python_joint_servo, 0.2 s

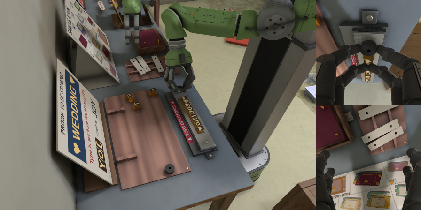R joints 9 -27 85 52 125 142 51, 460 -256 149, -1 0 -100, 42 91 0, 126, tips 18 -74 147, 18 74 147, -18 74 147, -18 -74 147. L joints -44 -22 79 30 25 -129 82, 383 33 47, 6 45 -89, -99 12 0, 21, tips 18 19 146, 18 -19 146, -18 -6 142, -18 6 142. Torso joints 782. Base. Camera 727 585 633, -28 -63 -72, -92 40 1
right.servo_j([0.152, -0.475, 1.483, 0.905, 2.174, 2.475, 0.888])
right.gripper.move(0.126)
right.move_thumb(0.018, -0.074, 0.147)
right.move_index(0.018, 0.074, 0.147)
right.move_middle(-0.018, 0.074, 0.147)
right.move_ring(-0.018, -0.074, 0.147)
left.servo_j([-0.767, -0.387, 1.374, 0.532, 0.430, -2.256, 1.425])
left.gripper.move(0.021)
left.move_thumb(0.018, 0.019, 0.146)
left.move_index(0.018, -0.019, 0.146)
left.move_middle(-0.018, -0.006, 0.142)
left.move_ring(-0.018, 0.006, 0.142)
torso.move(0.782)
base.move(0.000, 0.000, 0.000)

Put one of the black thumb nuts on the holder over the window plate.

left.servo_j([-0.768, -0.387, 1.371, 0.533, 0.427, -2.252, 1.424])
left.gripper.move(0.016)
left.move_thumb(0.018, 0.020, 0.146)
left.move_index(0.018, -0.018, 0.146)
left.move_middle(-0.018, -0.005, 0.142)
left.move_ring(-0.018, 0.005, 0.142)
